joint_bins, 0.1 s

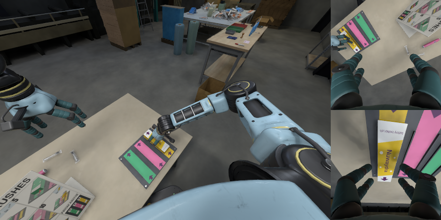R joints 77 36 -116 107 -129 49 143, 433 -80 932, 26 19 -95, -59 81 0, 57, tips 19 -37 131, 19 37 131, -19 37 131, -19 -37 131. L joints 114 58 -95 113 108 -99 -35, 420 223 1260, 0 0 -100, 2 100 0, 101, tips 19 59 131, 19 -58 131, -19 -59 131, -19 59 131. Torso joints 870. Base. Head -20 50. Camera 126 -26 1565, 60 -22 -77, -34 -94 0

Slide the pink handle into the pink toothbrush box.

139 132 125 129 154 127 83 132 128 128 128 128 128 128 128 128 128 128 128 128 128 128 128 128 128 128 128 231 128 128 128 128 128 128 128 128 128 128 128 128 128 128 128 128 128 128
